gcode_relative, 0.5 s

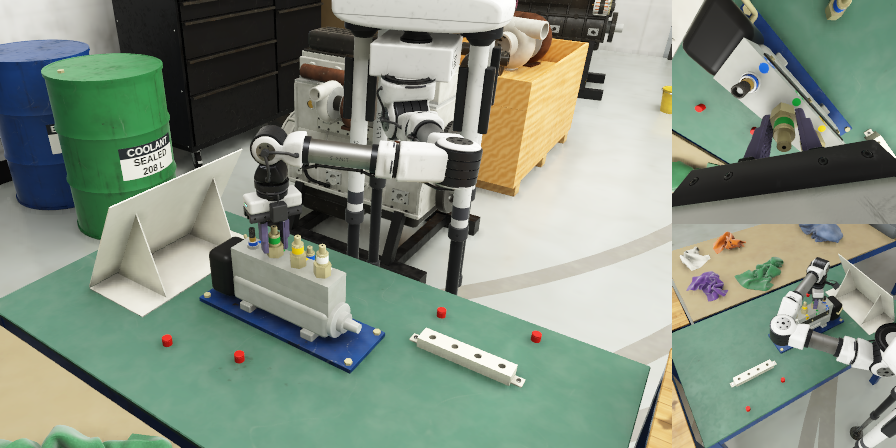R 662 -183 182, 0 0 -100, -69 73 0, 32. Base. Camera 1612 250 809, -83 -26 -48, -30 95 1

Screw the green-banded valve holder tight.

G91 G1 X-0.5 Y-0.4 Z-0.5 A0.0 B-0.2 C-57.4 S0.0
